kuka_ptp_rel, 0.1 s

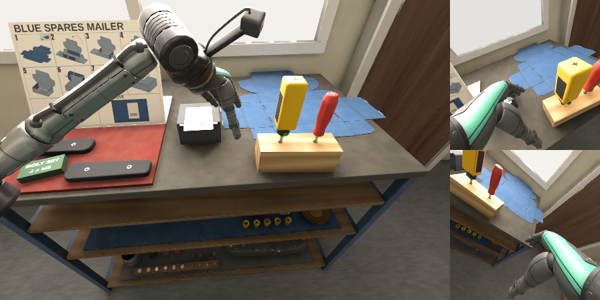R joints 3 59 50 130 72 -96 15, 430 -413 900, 0 0 -100, 100 0 0, 96, tips 15 -12 123, 21 106 124, 4 106 125, -13 107 122, -28 104 102. L joints 89 28 -56 103 53 -83 70, 601 -15 904, -2 -39 -92, -100 1 2, 96, tips 15 12 123, 21 -106 124, 4 -106 125, -13 -107 122, -28 -104 102. Torso joints 111. Base. Head 1 24. Camera 231 1 1143, 74 1 -67, 1 -100 -1

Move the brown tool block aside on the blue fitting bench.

L: PTP_REL {A1 -1.75, A2 0.03, A3 1.04, A4 0.09, A5 0.12, A6 2.66, A7 0.77}
